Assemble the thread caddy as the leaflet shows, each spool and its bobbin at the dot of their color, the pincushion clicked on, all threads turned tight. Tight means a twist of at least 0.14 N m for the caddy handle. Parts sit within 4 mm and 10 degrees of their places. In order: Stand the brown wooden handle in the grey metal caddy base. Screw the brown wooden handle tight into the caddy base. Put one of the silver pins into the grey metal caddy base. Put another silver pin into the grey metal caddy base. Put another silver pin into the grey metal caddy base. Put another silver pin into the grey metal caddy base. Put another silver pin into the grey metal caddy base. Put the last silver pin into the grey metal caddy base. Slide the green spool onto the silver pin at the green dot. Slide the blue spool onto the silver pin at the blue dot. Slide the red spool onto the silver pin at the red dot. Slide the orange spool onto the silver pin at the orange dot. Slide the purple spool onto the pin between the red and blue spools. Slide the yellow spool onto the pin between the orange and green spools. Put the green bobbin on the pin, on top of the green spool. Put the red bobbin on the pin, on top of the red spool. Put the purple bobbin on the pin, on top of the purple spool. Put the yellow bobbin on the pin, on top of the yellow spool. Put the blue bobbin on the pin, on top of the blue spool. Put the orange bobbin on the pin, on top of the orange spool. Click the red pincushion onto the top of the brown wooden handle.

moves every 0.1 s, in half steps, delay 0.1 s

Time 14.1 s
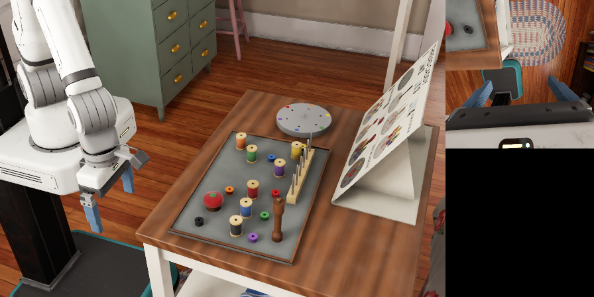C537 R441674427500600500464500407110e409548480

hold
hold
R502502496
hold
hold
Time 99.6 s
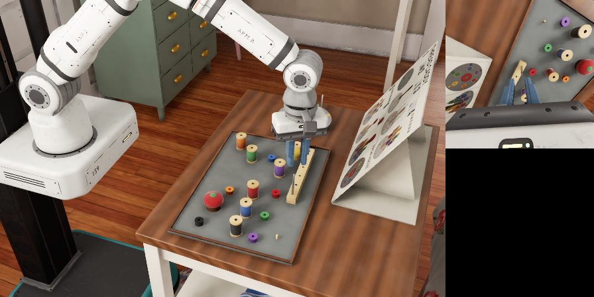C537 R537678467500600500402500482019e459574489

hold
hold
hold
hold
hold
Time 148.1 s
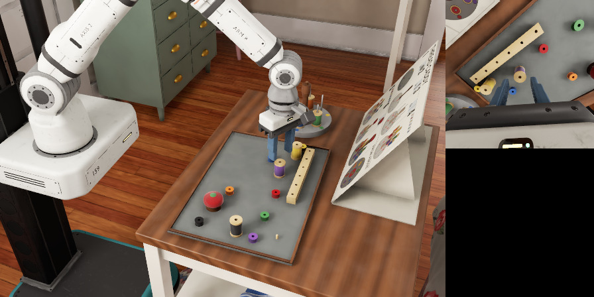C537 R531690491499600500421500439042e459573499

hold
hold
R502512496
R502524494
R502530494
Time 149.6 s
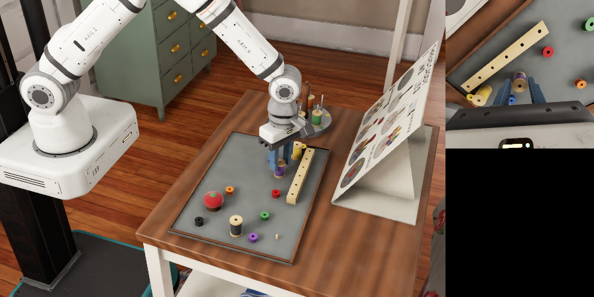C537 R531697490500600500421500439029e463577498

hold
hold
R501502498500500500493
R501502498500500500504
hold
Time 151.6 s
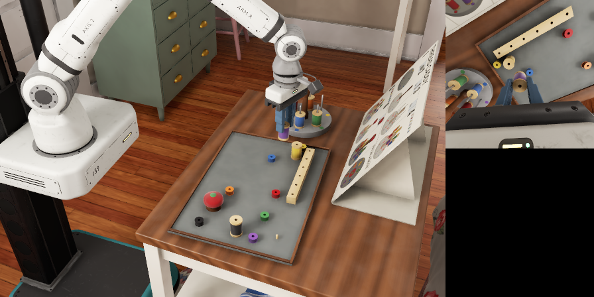C537 R535680511500600500431500427027e458571508

R522456592500486500500
R522458592500486500500
R520460591502486501500
R520464591502486501500
R520470587502486501500
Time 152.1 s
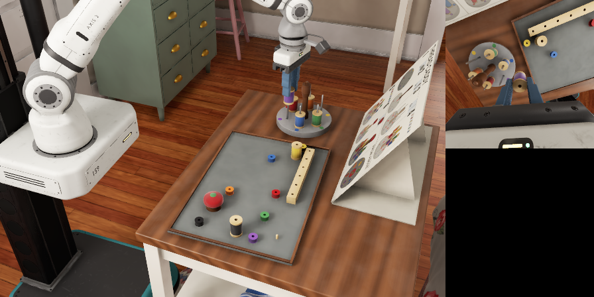C537 R540668535500600499441499419027e457571518

R517484568500488500500
R511498546501492498500
R506504522503496499500
R503502508
hold
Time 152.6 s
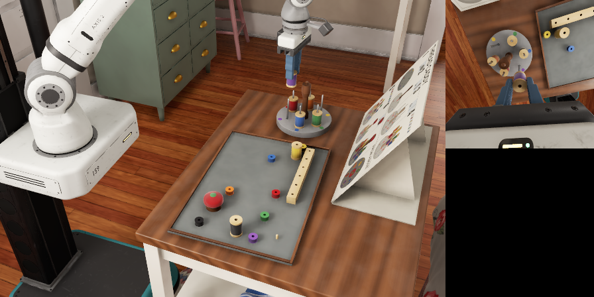C537 R543665549500600500448500415027e459574525

R501502498500498500500
hold
hold
R497526501
R492548503
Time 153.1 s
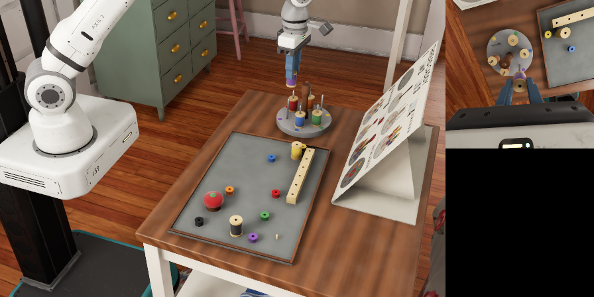C537 R543665549500600500448500414027e459574526

R492556503
R497546501
R501534498
R499528497
R499534497
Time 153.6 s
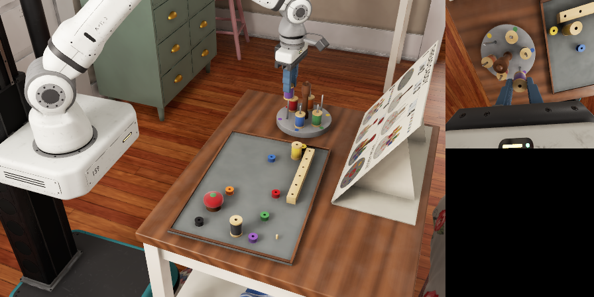C537 R542677550500600500448500414027e461577527

R501542498
R503548499
R501550498
R499550497
R501546498
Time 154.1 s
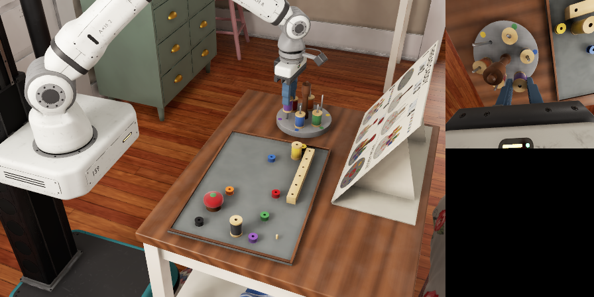C537 R542688550500600500448500414027e465581528

R502534496
R502518496
R501506498
R501504498
hold
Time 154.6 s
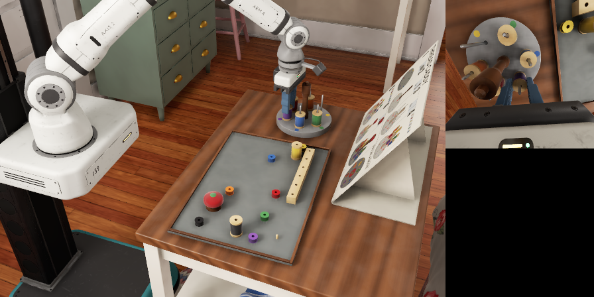C537 R542694550500600500448500414027e467584528

hold
R501502498500500500510
hold
hold
hold
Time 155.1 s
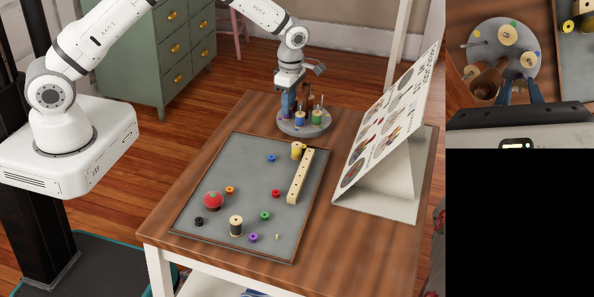C537 R542694550500600500448500414035e467584529

hold
hold
R502476496
R502450494500500500505
R502422486
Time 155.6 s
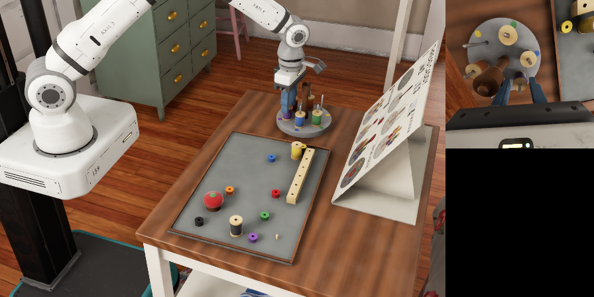C537 R542691550500600500448500414037e467583528

R500412474500498500500
R503422451
R505446433
R505480411501498503500
R506508400
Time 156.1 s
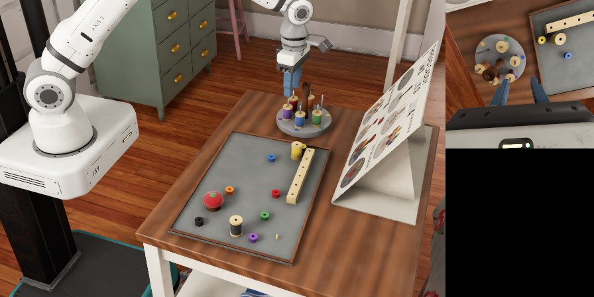C537 R542672539501600500449500414042e460575523

R505534396500498500500
R506548400
R504560410500498500500
R506562420
R504556441498498499500
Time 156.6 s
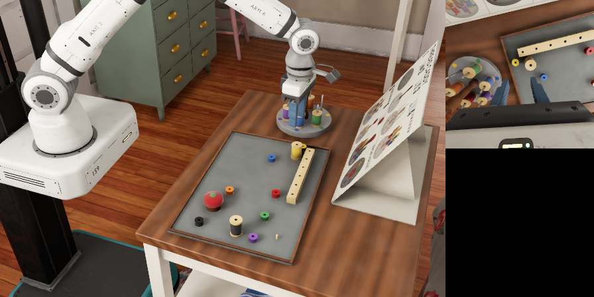C537 R543681517500600500451500413042e463576511

R502546464
R501526483
hold
hold
hold
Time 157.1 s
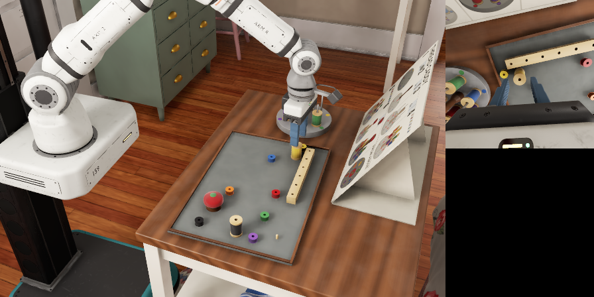C537 R544690508500600500451500413042e467580507

R501514498
R501526498502500501500
R501530498
R501524498
R499522497
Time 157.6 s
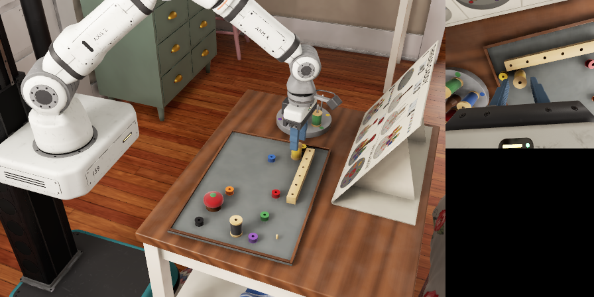C537 R544694508500600500452500413042e468581507

R501518498
R501512498
hold
R501502498
R502502496500500500479
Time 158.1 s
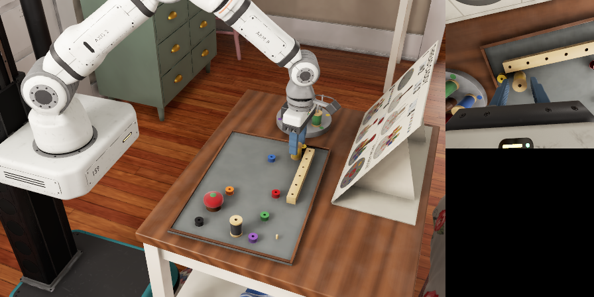C537 R544697508500600500451500413042e469583507

hold
R501502498
hold
hold
hold
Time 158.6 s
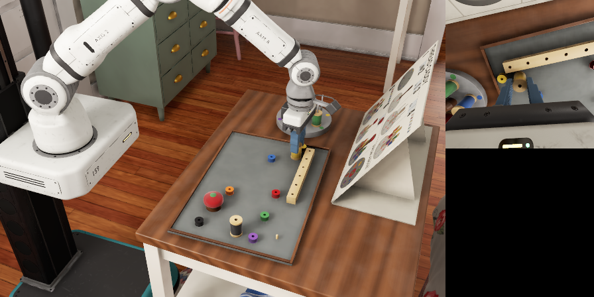C537 R544697508500600500451500413027e469583507

R501502498500500500493
R501502498500500500504
hold
hold
hold
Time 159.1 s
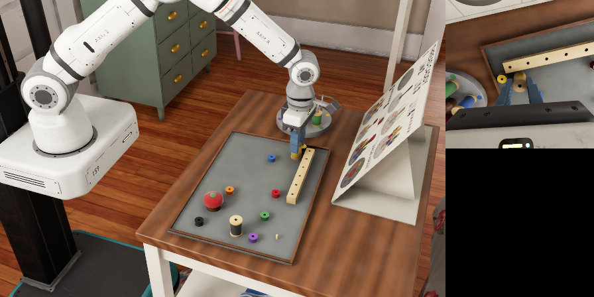C537 R544697508500600500451500413027e469583508

hold
hold
R501474498
R504444502500498500500
R513418516500496500500
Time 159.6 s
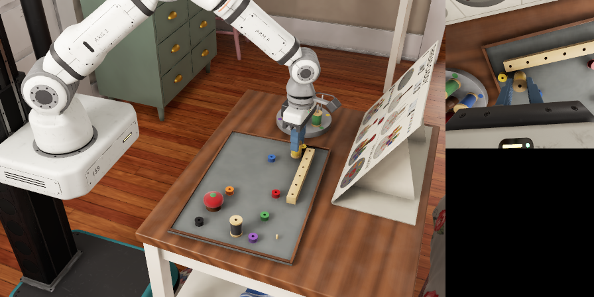C537 R544694508500600500452500413027e469582508

R523412538
R536416559501496503500
R543426573
R548436581500496500500
R550444587
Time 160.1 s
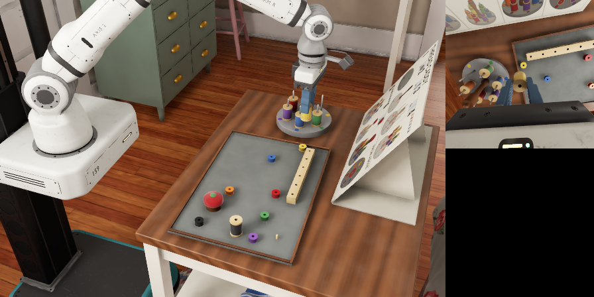C537 R551672522499600500454500411027e466579513

R552454592500496500500
R554464593
R554478593503496499500
R550492587503496499500
R536510563
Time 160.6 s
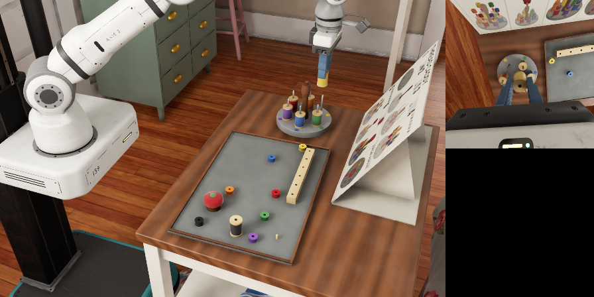C537 R564662546500600500457500410027e473590524

R524524536500498500500
R512522514
hold
R501504498
hold
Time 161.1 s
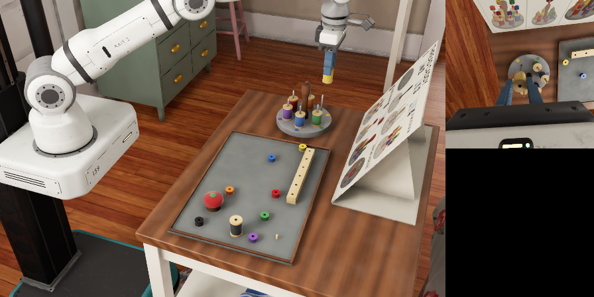C537 R569665554500600500458500409027e479602530

hold
hold
R494524499
R488548503
R490556502
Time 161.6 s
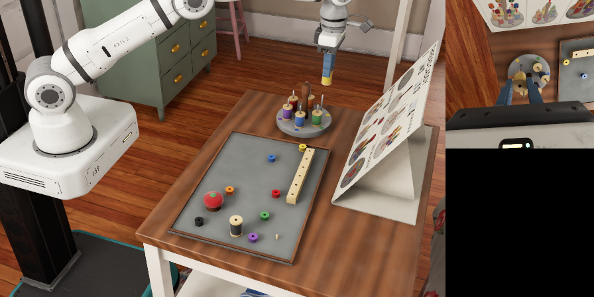C537 R568667554500600500458500409027e479601530

R496546500
R499534497
R501528498
R500532496
R499544493
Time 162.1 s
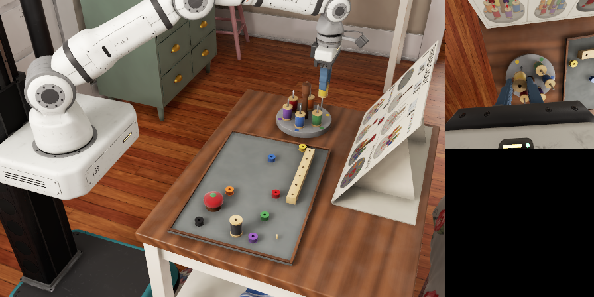C537 R567678554500600500458500409027e479602530

R501550494
R501550494
R501550494
R499546493
R498534495
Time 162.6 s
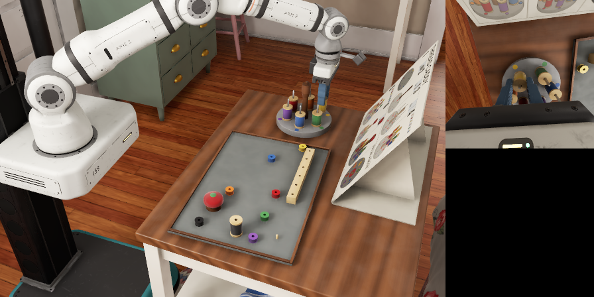C537 R567690553500600500458500409027e480605530

R500520496
hold
hold
R501502498500500500510
hold
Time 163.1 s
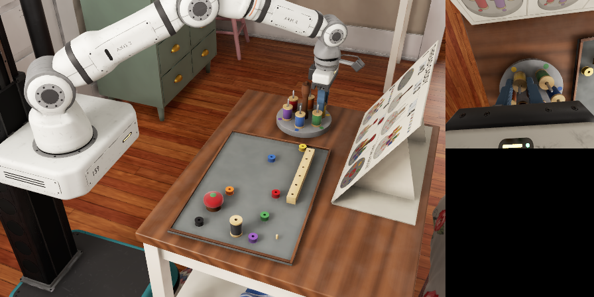C537 R566694553500600500458500409027e481606530

hold
hold
hold
hold
R501476498
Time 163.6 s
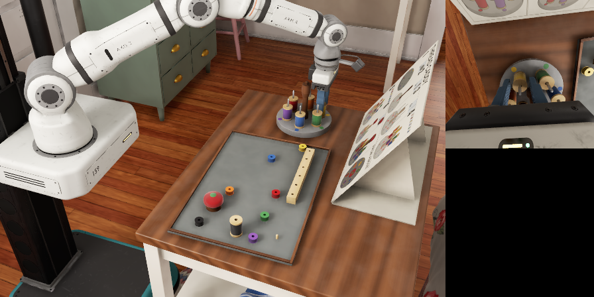C537 R566694553500600500458500409037e481606530

R502448496
R497418488500500500497
R489408474
R481412453
R471426431
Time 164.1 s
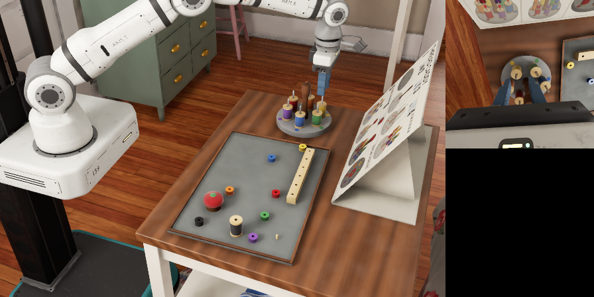C537 R565677550500600500459500409034e478599529

R463448414
R458468404
R455486401
R454498400
R454508398
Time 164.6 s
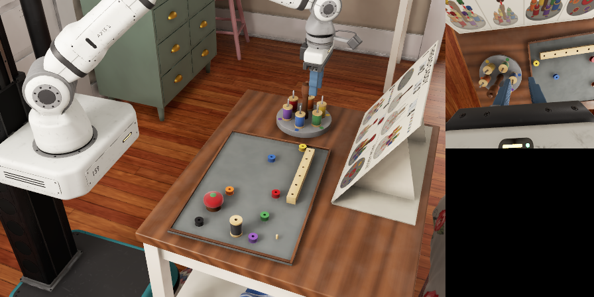C537 R555666527500600500458500409034e468582517

R454514398
R456520399
R456524399500500500500
R456528399
R455530401
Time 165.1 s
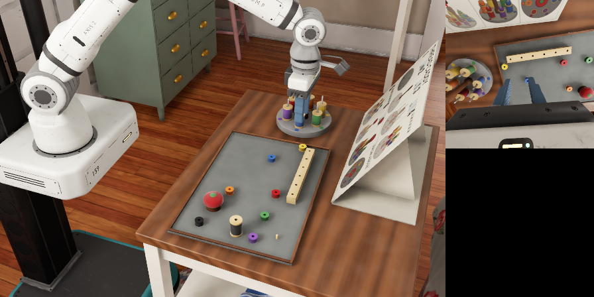C537 R543671502500600500459500409034e460573506

R457534403
R457538403
R457540403
R458542404
R460544405
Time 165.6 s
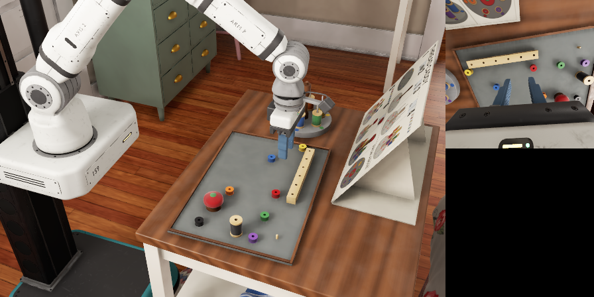C537 R531679477500600500459500409034e456570494

R459548407
R460550409
R464550417
R471546435
R481538457
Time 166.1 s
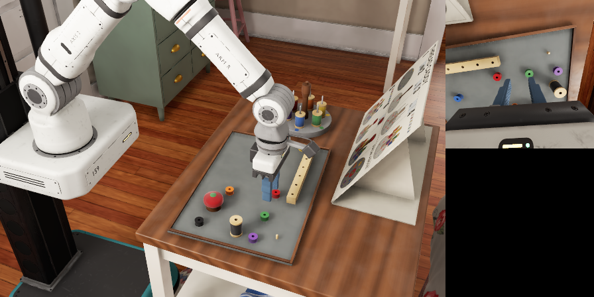C537 R521692455500600500459500409034e455573482

R491522476
hold
hold
hold
hold
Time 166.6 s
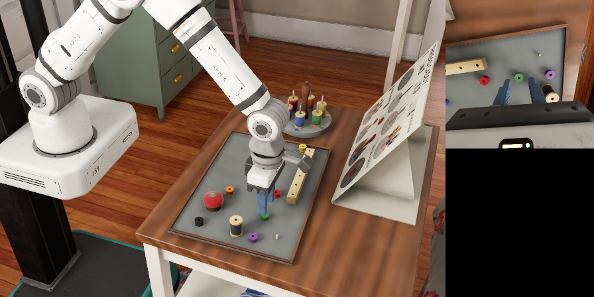C537 R519695451500600500459500409034e456575479

hold
R503502497
hold
hold
hold
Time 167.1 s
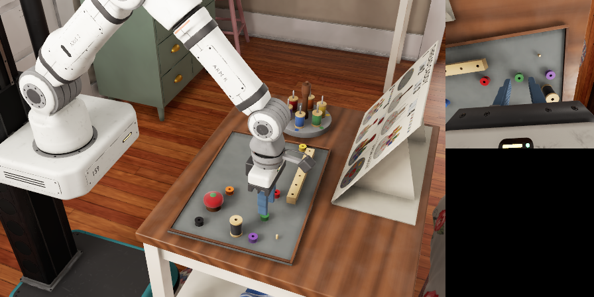C537 R520695451500600500459500409034e456575479

R500514500
R499528502
R499538502
R498540499
R499534497
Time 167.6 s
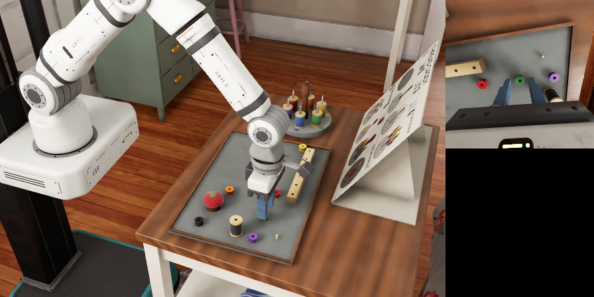C537 R519700451500600500459500409034e458577478

R501524498
R501512498
hold
hold
R501502498502500501481
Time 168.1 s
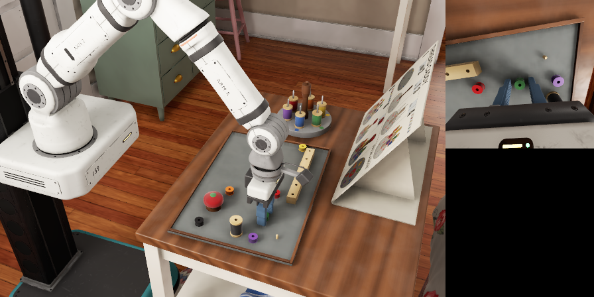C537 R519704451500600500459500409034e460580477

hold
hold
hold
hold
hold
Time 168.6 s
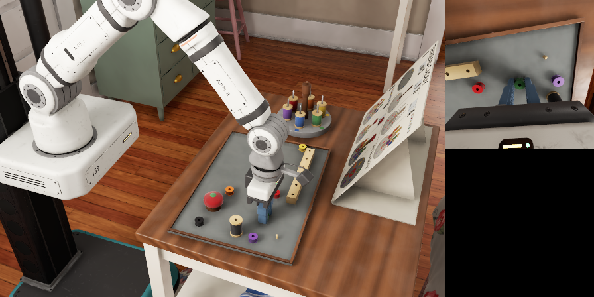C537 R519704451500600500459500409020e460580477

hold
R501502498500500500494
hold
hold
hold
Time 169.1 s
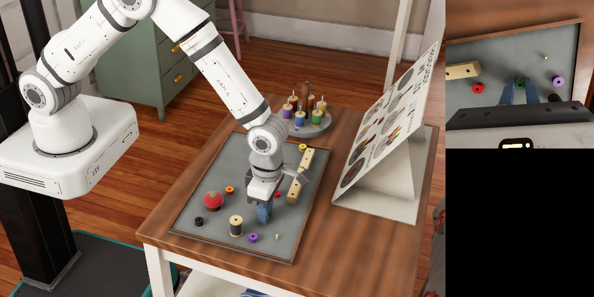C537 R519704451500600500459500409019e460580477

hold
hold
R503486499
R506470507
R514462528
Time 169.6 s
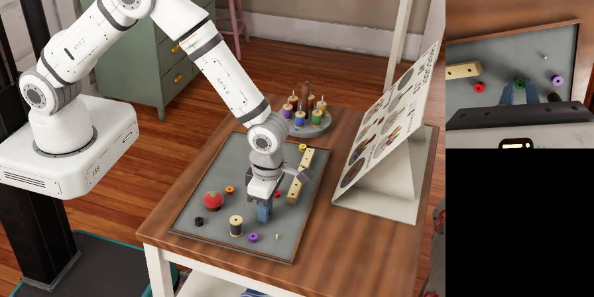C537 R520702452500600500459500409019e460579477

R526466550
R538470573
R544470584
R546468591
R546470591
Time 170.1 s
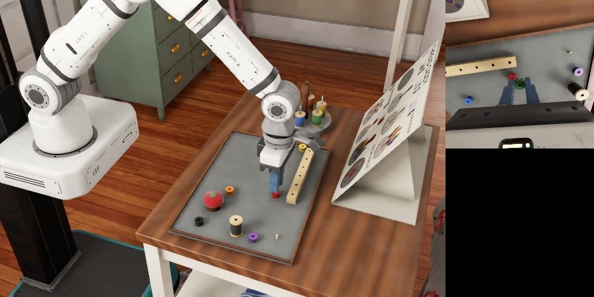C537 R528693468500600500459500409019e459575486

R548472592
R548474592
R548474592
R547476594
R547476594
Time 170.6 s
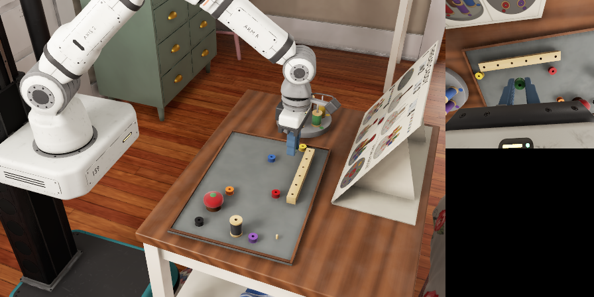C537 R538686490500600500459500409019e462576499

R548476592
R548478592
R548480592
R549480595
R547482594
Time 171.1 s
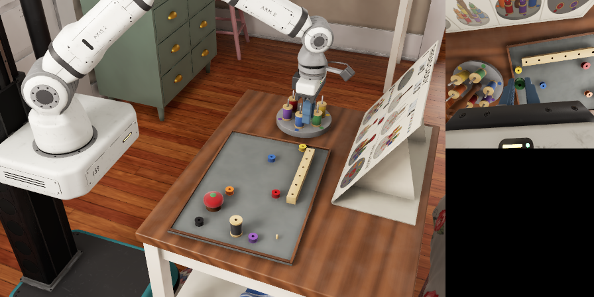C537 R551679517500600500458500409019e467580511

R546484591
R544490584
R537498566
R524506545
R512506523
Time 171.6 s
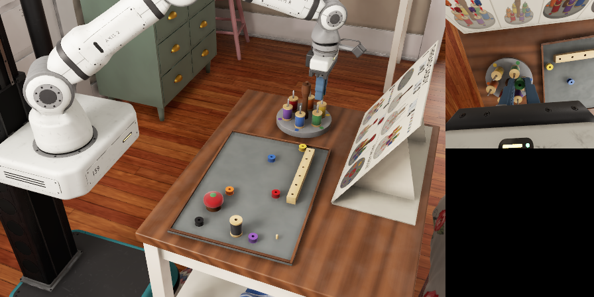C537 R561675538500600500459500409019e474590521

R506504507
R503502499
hold
hold
hold
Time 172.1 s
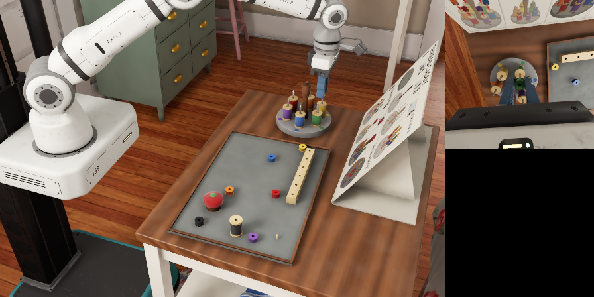C537 R563676541500600500459500409019e475593523

hold
R496516498
R493530501
R493536501
R498532499
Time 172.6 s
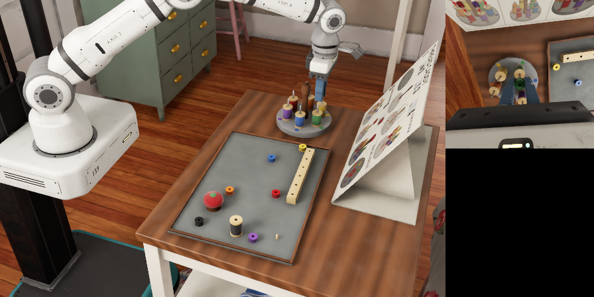C537 R562680541500600500459500409019e475593523

R501526498
R501524498
R501532498
R501538498
R501532498
